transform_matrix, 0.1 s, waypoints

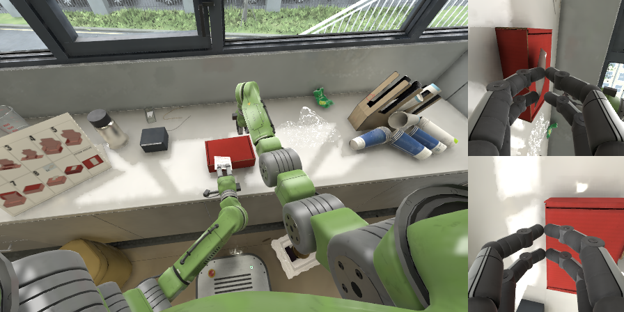R 697 -125 143, 21 1 -98, -98 -5 -21, 0, tips 18 -10 144, 18 5 145, -18 6 144, -18 -8 145. L 493 -13 135, 94 5 -35, 35 2 94, 0, tips 19 6 147, 18 -9 147, -18 -17 147, -18 5 147. Base. Head -7 56. Camera 104 -9 812, 55 -7 -83, -13 -99 0
right matrix: 0.053 -0.977 0.207 0.697 -0.999 -0.052 0.009 -0.125 0.002 -0.207 -0.978 0.143; gripper: 0.000; thumb: 0.018 -0.010 0.144; index: 0.018 0.005 0.145; middle: -0.018 0.006 0.144; ring: -0.018 -0.008 0.145
left matrix: -0.056 0.345 0.937 0.493 0.998 0.023 0.051 -0.013 -0.004 0.938 -0.346 0.135; gripper: 0.000; thumb: 0.019 0.006 0.147; index: 0.018 -0.009 0.147; middle: -0.018 -0.017 0.147; ring: -0.018 0.005 0.147
base: 0.000 0.000 0.000
head: -0.126 0.979

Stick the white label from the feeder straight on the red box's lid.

right matrix: 0.053 -0.977 0.207 0.697 -0.999 -0.052 0.008 -0.125 0.003 -0.207 -0.978 0.143; thumb: 0.018 -0.003 0.142; index: 0.018 -0.003 0.141; middle: -0.018 -0.002 0.140; ring: -0.018 0.001 0.141
left matrix: -0.056 0.344 0.937 0.505 0.998 0.017 0.054 -0.020 0.003 0.939 -0.344 0.159; thumb: 0.019 -0.020 0.130; index: 0.018 0.026 0.124; middle: -0.018 0.020 0.126; ring: -0.018 -0.028 0.123
head: -0.137 0.979
